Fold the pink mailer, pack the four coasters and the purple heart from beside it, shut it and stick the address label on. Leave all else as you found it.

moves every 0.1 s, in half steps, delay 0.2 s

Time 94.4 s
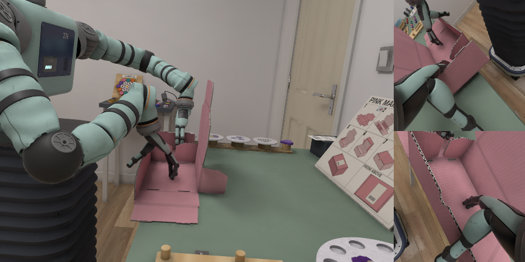C513 R473572439471595488589532534081t513478598i518600598m504601599e442541368 L488566505498596526494474596081t513527594i518395594m503394595e446499570

Rt499501500m502499502 L443508492
L445508478
L470504459
L486502443
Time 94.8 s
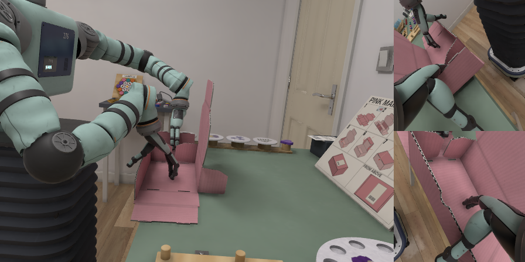C513 R473572439471595488589532534081t513479597i518600598m503601598e442541368 L481567504498596526494473596081t513527594i518395594m503394595e443499572

L491500437
L484498443
L473496453
L472496465
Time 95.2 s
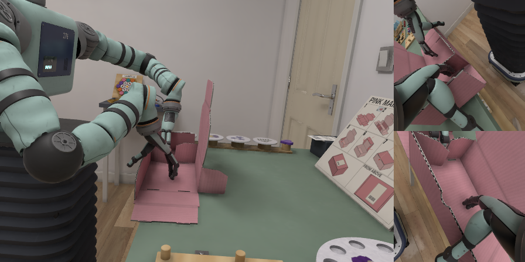C513 R474572439471595488589532534081t513479597i518600598m503600599e442541368 L477568491498596527494473596081t513527594i518395594m503394595e449503566

Rt499500500 L478498478
L485498490
Rt500499500
L518498520
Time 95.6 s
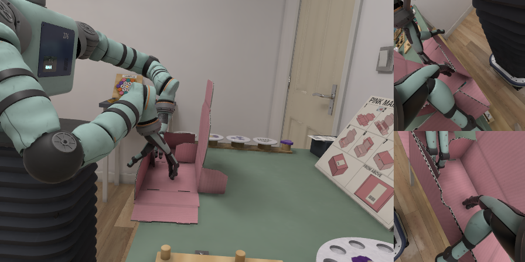C513 R473572439471595488589531534081t513479597i518600598m503600599e442541368 L472568485498596526494473596081t513527594i518395594m503394595e451504564

L544498554
L544492576i500499500
Rt499500500 L531482583
L514460559492500501500i500501500
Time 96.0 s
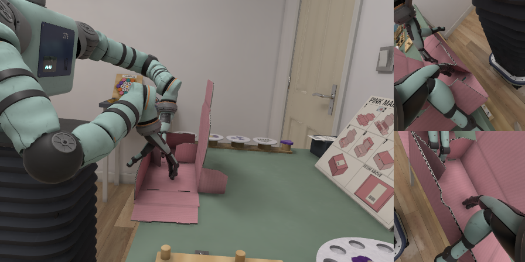C513 R473572439471595488589531534081t513478597i518600598m504601599e442541368 L478567493498596526494474596081t513527594i518395594m503394595e447501568

L504438520482500500500i500501500
L499450494470502499500
Rm503500501 L496478482458504498500
L496498478454502499500
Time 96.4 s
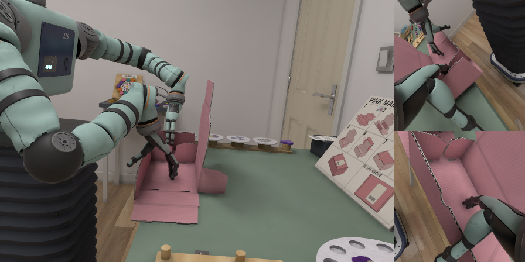C513 R473572439471595488589532534081t513478597i518600598m503601599e442541368 L480558502499599516494484599081t513527594i518395594m503394595e439495576

L498510480454502499500
L498516480452502499500
L498518480452502499500
L498520482452502499500
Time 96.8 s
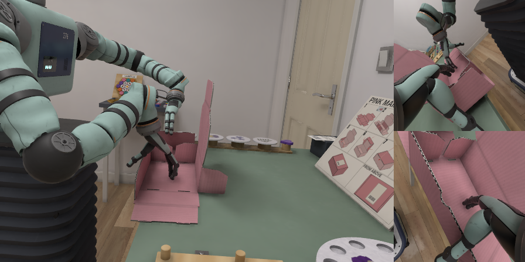C513 R473572439471595488589532534081t513478597i518600598m503601598e442541368 L480558497500598482497518598081t513527594i518395594m503394595e431504578

L498520484452500499500
L500528482458498498500e461596470
Rt500501501m502500502 L500542478464498500500e465600455
L498536482476500501500e478570462
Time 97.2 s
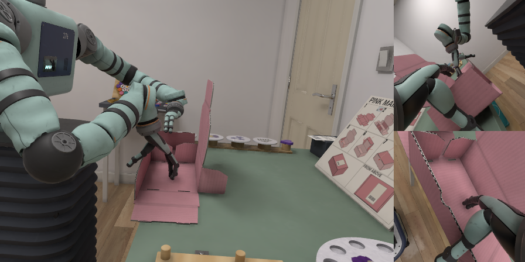C513 R473572439471595488589532534081t513478597i518600598m503601598e442541368 L480562493501585448498552585081t513527594i518395594m503394595e423523574

Rt500501500 L499514492492500499500
hold
hold
L501490490494500501500t500496502i500503502m500505503e497516490
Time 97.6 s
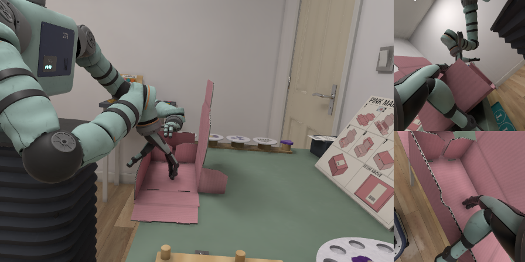C513 R473572439471595488589531534081t513479597i518600598m503601599e442541368 L480568490501577436498564577081t513527594i518395594m503394595e421531570

L502480480488500499500t500495503i500504503m500506504e494528479
L502476482486500499500m500506504e492526481
Rt499500500m503500501 L501476490486500499500i500503503m500506504e492520485
L499476492486500499500t500503498i500504503m500506503e491520487
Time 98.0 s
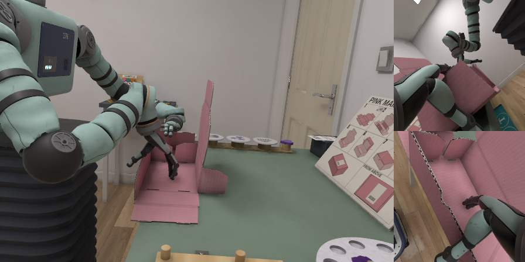C513 R473572439471595488589531534081t513479597i518600598m503601599e442541368 L480564487502572431498569572081t513524595i518398596m503399599e419535567

L499476492488500499500i500505503m500506503e492518485
L501478490488500501500i500506504m500505503e494518485
L499480488490500501500i500505503m500504503e496516484
L498482484i500505503m500504503e499514486
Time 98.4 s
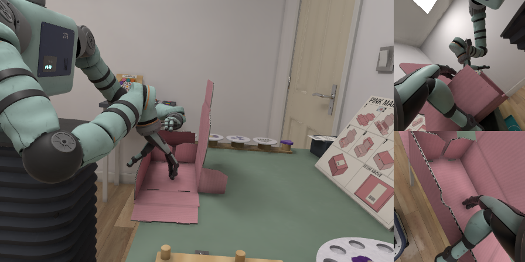C513 R473572439471595488589531534081t513479597i518600598m503601599e442541368 L480560485502566425499575566081t513526594i518403599m503405602e417539564

L500486482i500506503m500505501e501512488
Rt498500500 L500490482i500505503m500506501
L500494482i500505502m500506500
L500498480i500505502m500506500
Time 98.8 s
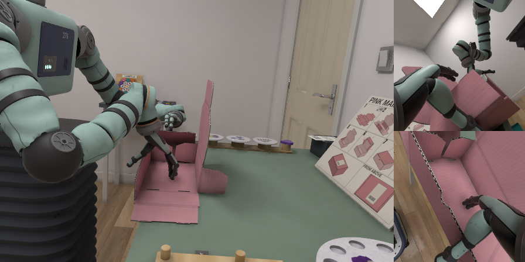C513 R473572439471595488589531534081t513479597i518600598m503601599e442541368 L480556482502564423498577564081t513527593i518409603m503411605e417542562

L500502480502500500500i500505501m500505500
L500504484506500499500i500504500m500505500
Rt499500500 L501504486508500499500m500505500
L499506488510500501500i500504500m500505500
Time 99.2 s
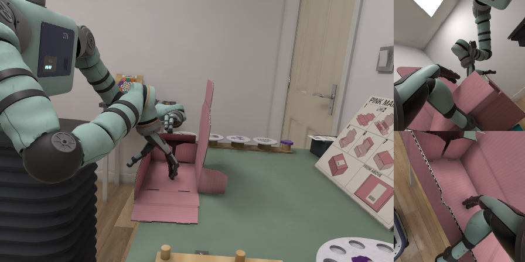C513 R473572439471595488589531534081t512479597i518600598m503601599e442541368 L480557479502565424498576565081t513527593i517416606m503417605e419542560

Rt500499500 L499508492512500501500i500505500m500505500
L499508494512500501500m500505500
L500508496510500501500i500504500m500505500
L500508500510500499500i500504500m500505500
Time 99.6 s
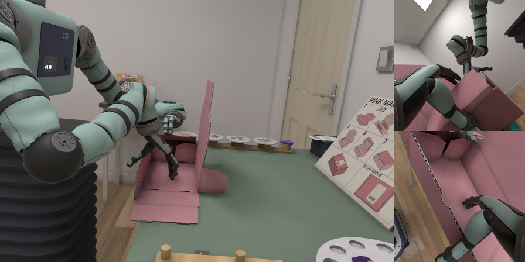C513 R473572439471595488589531534081t512478597i518600598m503601599e442541368 L480559477502571430498570571081t513527593i517421605m503423605e421540561

L500508500510500499500i500504500m500505500
Rt500501501 L500508500508500501500i500504500m500505500
L500508500508500501500i500499500m500505500
L500508500508500499500m500505500
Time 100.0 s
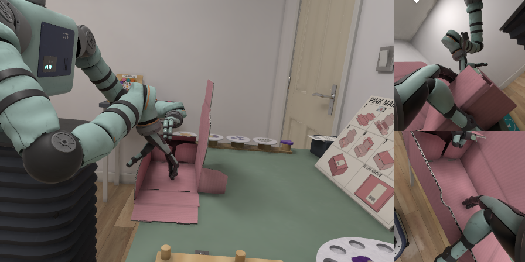C513 R473572439471595488589531534081t512478597i518600598m504601599e442541368 L480561477501576435498565576081t513527593i517425605m503429605e422539562

Rt500501500 L500508500508500499500m500505500
L500510496520500500500m500505500
L499514492536500500500m500505500
Rt500501500 L499514492542500502500m500505500
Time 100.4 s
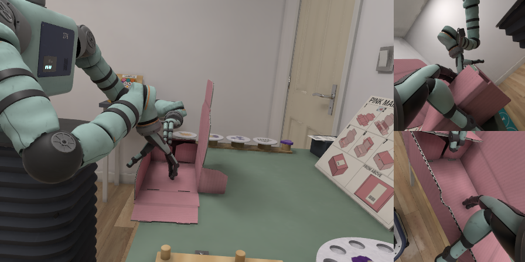C513 R473572439471595488589531534081t512478597i518600598m504601599e442541368 L480563478501581441498559581081t513527593i517424605m503435605e424536564

L501514494540500502500m500499500
Rt500501500 L499512494534502500500t500495503i500505500m500501499
L500512496530502501500t500493504i500507500
L500512498526500501500m500503499
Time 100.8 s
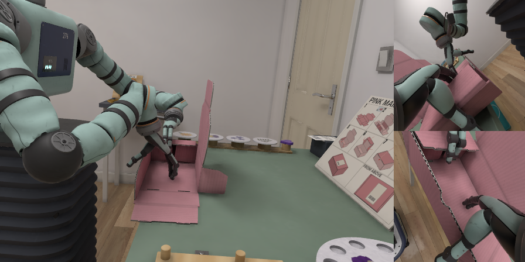C513 R473572439471595488589531534081t513478597i518600598m504601599e442541368 L480567477501595468497532595081t513527593i517423605m503438605e434527565

L500512500524500499500i500507501m500502500
L500510500522500500500
L500508500520500502500
L500508502516502502500t499500500m500499500
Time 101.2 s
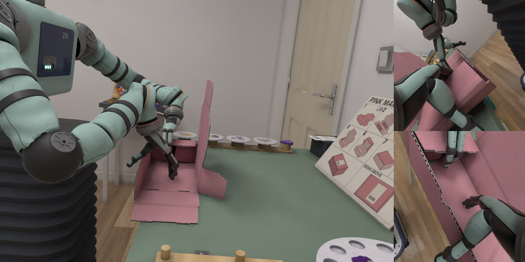C513 R473572439471595488589531534081t514479597i518600598m504601598e442541368 L480569478501599487497513599081t513524595i517423605m503440604e440522564

Rt499500500 L500506502514502501500
L498508504512502501500
L499508506508502501500
L499506508500500500500
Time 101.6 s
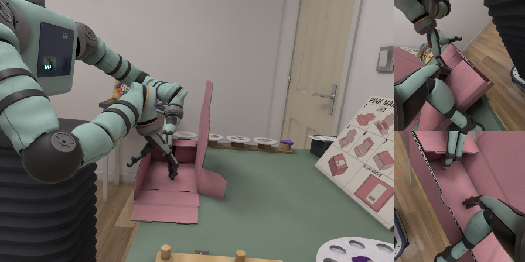C513 R473572439471595488589531534081t514479597i518600598m504601598e442541368 L481569478500600498497502600080t514523596i518423605m503439605e443520563

L499506510494500501500
Rm501499502 L499506512488502501500t499501499
L499506512486502499500
Rt500499501 L499506512486502499500
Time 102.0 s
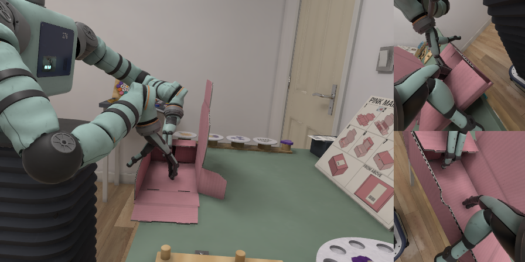C513 R473572439471595488589531534081t514479597i518600598m504601598e442541368 L480569479500600495497505600081t513524595i517423605m503439605e442521564

L499506512484502500500
L499506510482500500500
Rt499501500 L501504508480500500500
L501504506486500499500
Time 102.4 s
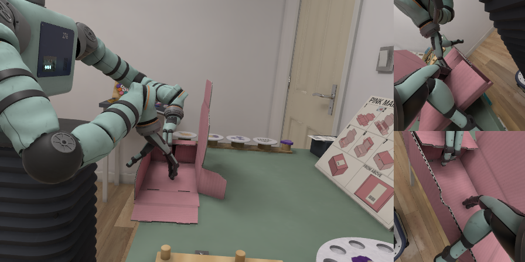C513 R473572439471595488589531534081t513477598i518600598m504601599e442541368 L480569480500599483497517599081t512527593i517423605m503439605e437523566

Rm501498502 Lt500496503i500505501
hold
hold
Rt500501500 Lt500499500i500503500
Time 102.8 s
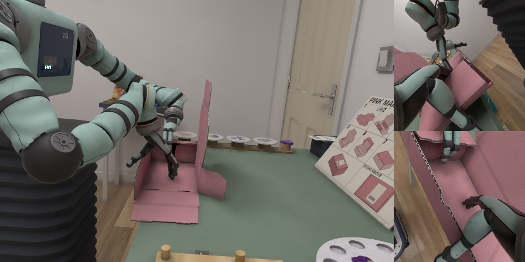C513 R473572439471595488589531534081t513478597i518600598m503601599e442541368 L480569481501597477497523597081t513526594i518423605m503439605e435524567

Lt500502498i500501500
Lt500503497i500499500m500499500
R496512498 Lt500502498i500499500m500498500
Lt500502498i500499500m500497500
Rm501498501 Lt501502498i500499501m500496500
Lt500502497i500492500m500487500
Li500477491m500476501
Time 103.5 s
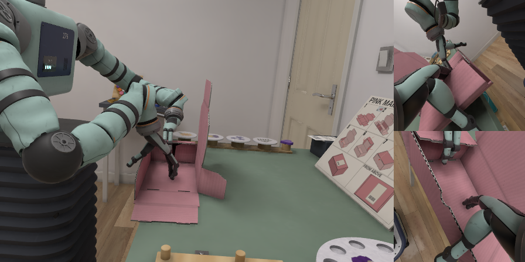C513 R473572439471595488589531534081t513478597i518600598m503601598e442541368 L481569481501597477497523597081t513531590i518417604m503435605e434524567

Li500473485m500474499
Rt499500500 Li499478484m500474493
Lt501501500i500492493m500481491
Rm502499503 Lt502501500i500502501m500487492
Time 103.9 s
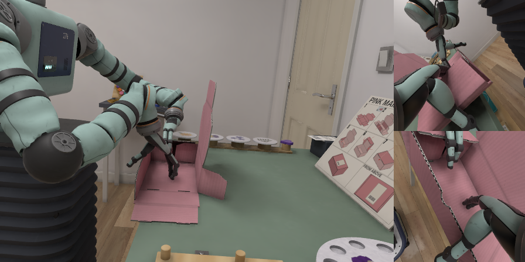C513 R473572439471595488589532534081t513478597i518600598m503601598e442541368 L480569481501597477497523597081t513531588i518391592m503409604e434525567

Lt500499501i500503502m500499499
Lt500495504i500504503m500506504
L497502494508502501500
L497504488526502501500
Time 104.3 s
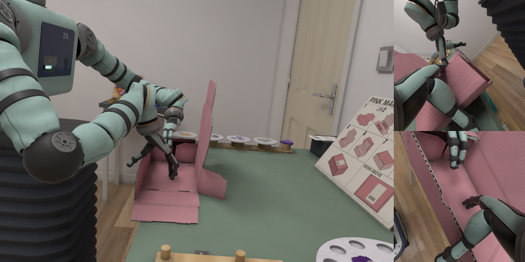C513 R473572439471595488589531534081t513478597i518600598m503601599e442541368 L481569481500597477497523597081t513531589i518392592m503400599e434524567

Rm503499502 L501498486520500500500t500497502m500502501
L501482488488500499500i500501500
L499474490466500500500t500500501i500501501m500490494
L499472494460500500500t500499502m500490493
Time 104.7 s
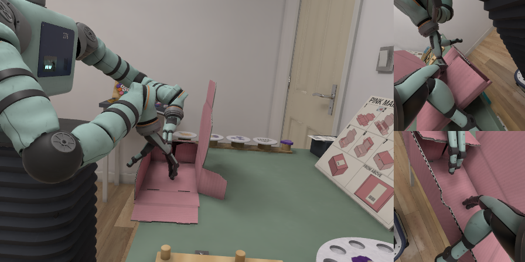C513 R473572439471595488589531534081t513478597i518600598m504601599e442541368 L480568479500599484498516599081t513528591i518395593m503405602e438522566

Rm502499501 L500474496458500500500
L500478498458500498500t500497502
L500482502458500498500
L500484504456500501500
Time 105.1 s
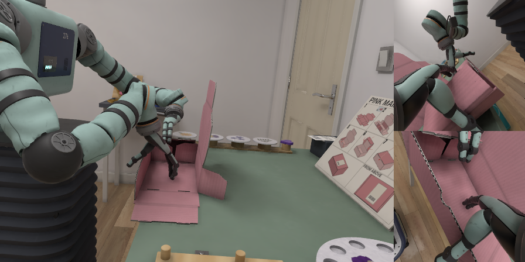C513 R473572439471595488589531534081t513478597i518600598m504601599e442541368 L480562477501590456498544590081t513528593i517395594m503395595e429529567

L501486506458500500500t499498501
L501488508460500500500
L501490508468498499500
L500494504480498498500
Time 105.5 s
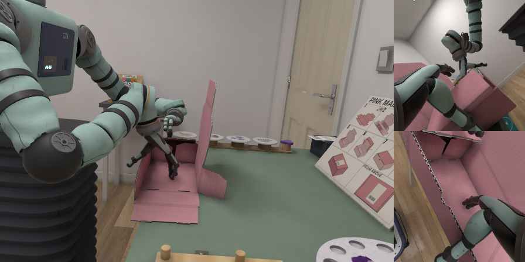C513 R473572439471595488589531534081t513478597i518600598m503601598e442541368 L480559478501572430498570572081t513526594i517395594m503395595e421539563

L500496500488500499500
Lt500501500
Rm502499502
hold
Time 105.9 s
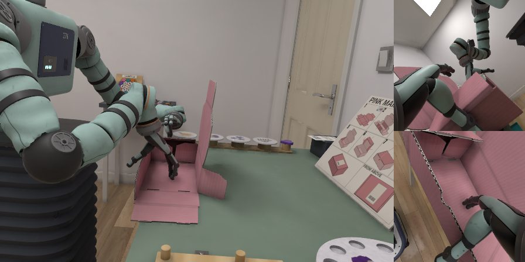C513 R473572439471595488589531534081t513478597i518600598m503601598e442541368 L480558479501564424498576564081t512526594i517395594m503395595e419542561

Lt500501499
hold
Lt487495502
Lt485492504
hold
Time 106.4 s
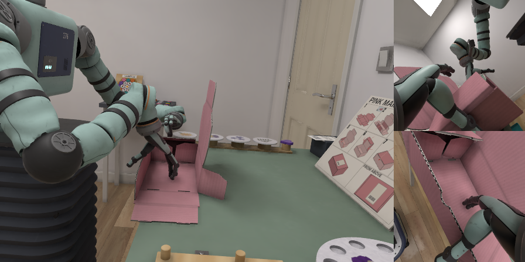C513 R473572439471595488589531534081t513478597i518600598m503601598e442541368 L480558479501564423498577564081t511527593i517395594m503395595e419542561

Rt500501500
hold
hold
Rt501500500
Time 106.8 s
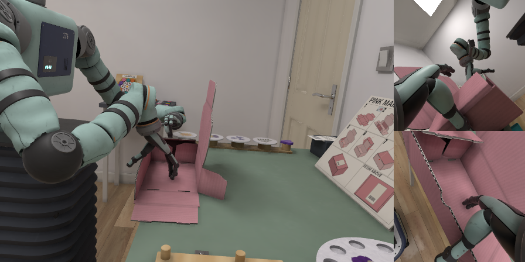C513 R473572439471595488589531534081t515478597i518600598m503601599e442541368 L480558479501564423498577564081t498519597i517395594m503395595e419542561

hold
Rt501499500
Rt501499500
Rm502499502
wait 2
Rt499501500 L499494492t516504499i500502501m500502502
L500488484t519509495i500500499m500500501
L499484476t518508494m500499500
L499484472t510505494m500499499
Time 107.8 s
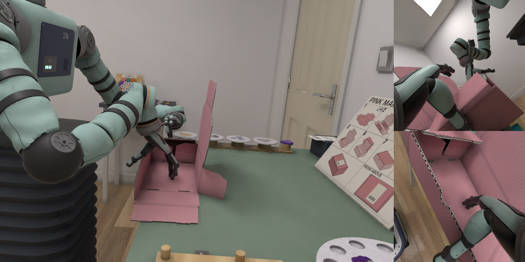C513 R473572439471595488589531534081t515478597i518600598m503601599e442541368 L480557477501564423498577564081t509524596i517396595m503395596e419542560

Rt501500500 L499486474t505502496i500499500
L500488478t502500499
L500490484t502498500
Lt501498501
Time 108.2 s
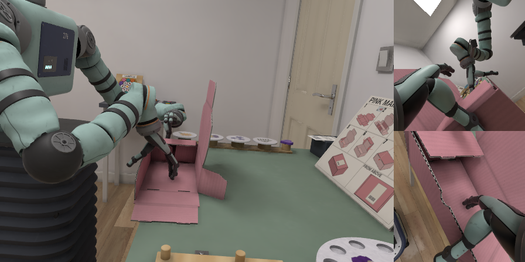C513 R473572439471595488589531534081t515478597i518600598m503601599e442541368 L480554473501564423498577564081t518531589i518395594m503394595e421542559

L500496496t500497502
L498498500t499498502
Rt501500500 L500504516t498498501
L500510534496500500500t497499501
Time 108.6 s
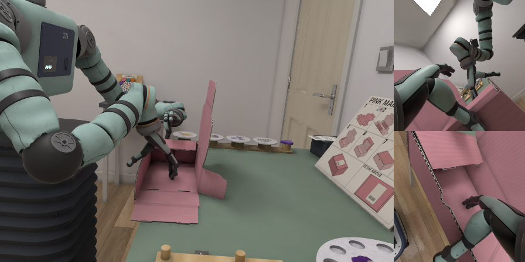C513 R473572439471595488589531534081t516478597i518600598m503601599e442541368 L481554471501564423499577564081t519529590i518395594m503394595e422542558

L499514544t496500500
L499518550496498498500t495501499e474508501
L499516548494500499500t495501499e473516491
L498512540496500500500e481516490
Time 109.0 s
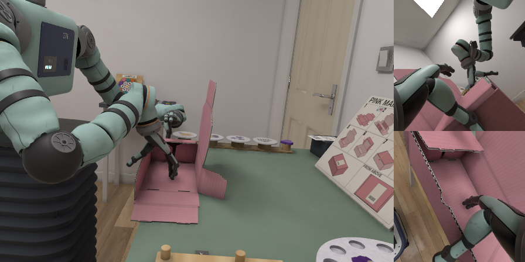C513 R473572439471595488589531534081t516478597i518600598m504601599e441541368 L480556479502563422498578563081t515528591i518395594m503394595e417543560

Rt500499500 L500506522t499499502e489510493
Lt501498503e498504496
Rt499500500
Rt498500500
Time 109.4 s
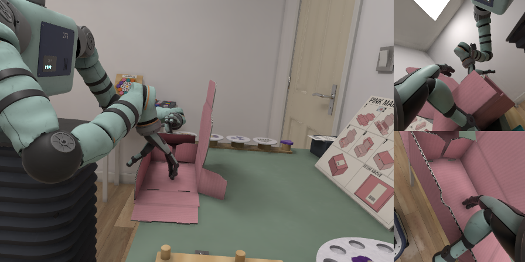C513 R473572439471595488589531534081t516478597i518600598m504601599e441541368 L480558486502560420498580560081t512528591i518395594m503394595e414545558

L498498500t500499501i500503502m500502502
L497496510t500494504i500509506m500508506
L496494521500498500500t500489507i500512508m500512508
Rt499501501 L497492524498492500500t500490507i500512508m500512508
L497492526498488500500t500493505i500512506m500512505e470504505
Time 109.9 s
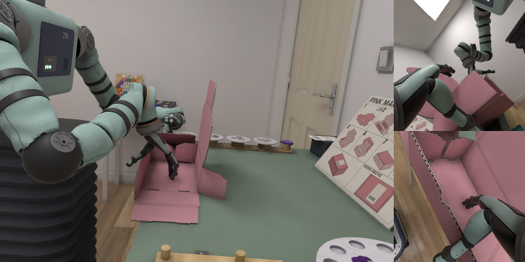C513 R473572439471595488589531534081t515478597i518600598m504601599e441541368 L480558489503561421498579561081t512522596i517402599m503401600e413545560

L497494526498486500500t500496503i500514504m500512503e466510500
Rt499501500 L497494526498484500500t500496502i500512502m500512501e464510498
L499494526498482500500t500492503m500506501
L498494522498482500500t500488503m500505500
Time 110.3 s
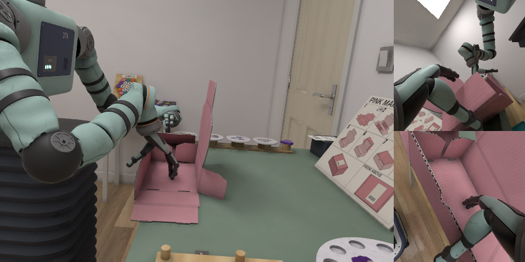C513 R473572439471595488589531534081t514478597i518600598m504601599e441541368 L479557495511560420491580559081t512514602i517418605m503416605e405546560

L499496512500488500500t500493502i500502500m500501500
Rt499501500 Lt501485503i500510501m500505500
Lt500496500i500499500m500501500
Lt500489501i500505501m500504500
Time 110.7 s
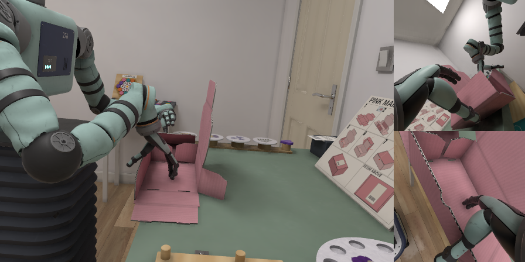C513 R473572439471595488589531534081t514479597i518600598m503601599e441541368 L479556498518559422486581558069t513503605i517423605m503420605e400546561

Rt500500501 Lt500504499i500495500m500499500
Rt501500500 Lt500501500i500501500m500501500
Rt501500500 Lt500504499i500496499m500498500
Rt501500500 Lt500502499
Rt499500500
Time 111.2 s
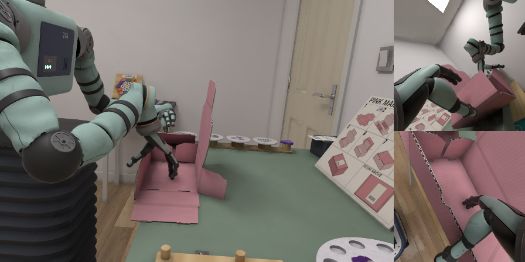C513 R473572439471595488589531534081t514479597i518600598m503601599e441541368 L479556498518559422486581558064t513499605i517424606m503422605e401546560

hold
hold
hold
L499510492496496498500
L498522484492492497500
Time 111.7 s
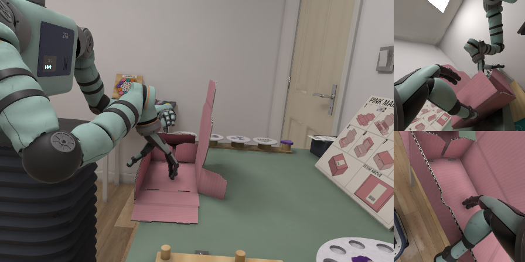C513 R473572439471595488589531534081t514478597i518600598m503601599e441541368 L479556498518559421486581558068t513501605i517421605m503421605e401546560

L498522478494492499500
L497516472
L501502472502504500500
L503488472506510501500
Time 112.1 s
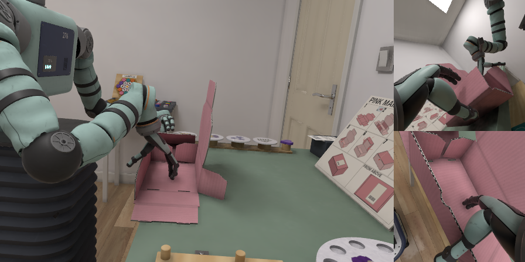C513 R473572439471595488589531534081t514478597i518600598m503601599e441541368 L479561494523555420484583553068t513501605i517421605m503421605e398551555

Rt500499500 L503486470510514503500
L505492467512518503500
L505496467514518503500
L504498465518518502500t500499500
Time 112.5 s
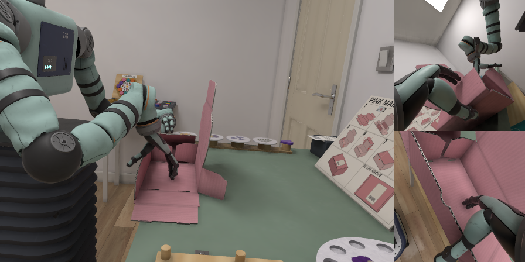C513 R473572439471595488589531534081t514478597i518600598m503601599e441541368 L480560487514561422489579560069t513502604i517421605m503421605e405549556

Rt500501500 L503500468518516502500
L503504470518514500500
L501508472518510500500t500498500
L501510476518506500500
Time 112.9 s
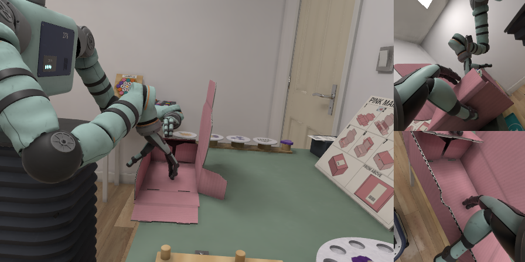C513 R473572439471595488589531534081t514478597i518600598m503601599e441541368 L480561480503571430497570571070t513503604i517421605m503421605e415546557

L500514480518502500500t500497501
L498516484518500500500
L499508490t500496501
hold
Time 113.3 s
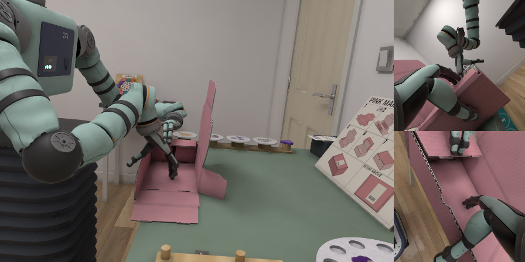C513 R473572439471595488589531534081t514478597i518600598m503601599e441541368 L480565476501581441498559581070t512502604i517421605m503420605e420544557

L500500498
hold
Lt501496500
L500498498502500500500t500498500i500503500m500503500
